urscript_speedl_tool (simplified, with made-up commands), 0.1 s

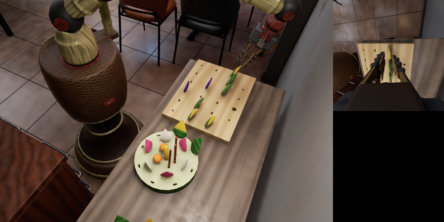R 323 696 791, -27 95 15, 84 31 -45, 23. Base. Camera 1640, -1 80 60, 100 1 0

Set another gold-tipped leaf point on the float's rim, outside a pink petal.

speedl(in_tool([-0.001, -0.003, 0.130, 0.00, 0.00, 0.00]), a=5)
rq_move(211)
set_base([0.000, 0.000, 0.00])
